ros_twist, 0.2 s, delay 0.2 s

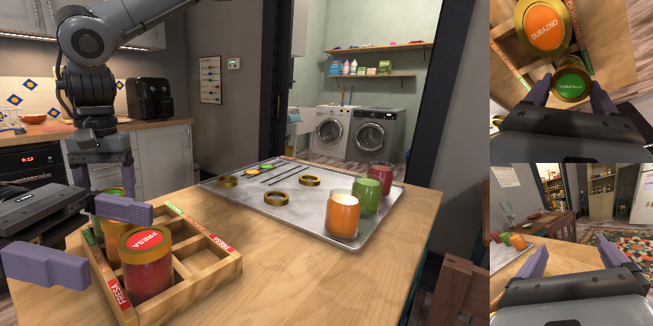R 542 -106 173, 66 74 -10, 75 -67 0, 94. L 281 -102 118, -1 0 -100, -38 -92 0, 72. Base. Camera 809 -109 330, -81 50 -30, 52 86 1

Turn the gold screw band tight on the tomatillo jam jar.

right_twist: {linear: {x: 0.000, y: 0.000, z: 0.000}, angular: {x: 0.00, y: 0.00, z: 0.00}}
right_gripper: {position: 0.094}
left_twist: {linear: {x: 0.000, y: 0.000, z: -0.004}, angular: {x: 0.00, y: 0.00, z: 0.00}}
left_gripper: {position: 0.060}
cmd_vel: {linear: {x: 0.000, y: 0.000}, angular: {z: 0.00}}
